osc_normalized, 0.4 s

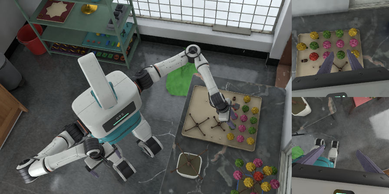R 300 -199 329, 0 0 -100, 0 -100 0, 128. L 502 502 107, 34 25 -91, 60 -80 0, 51. Base. Camera 865 -186 1671, -47 23 -85, 63 76 -14

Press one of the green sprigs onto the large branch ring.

[0.000, 0.000, 0.000, 0.000, 0.000, 0.000, -1.00, -0.004, 0.008, -0.052, -0.003, 0.009, -0.007, 0.20, 0.000, 0.000, 0.000]
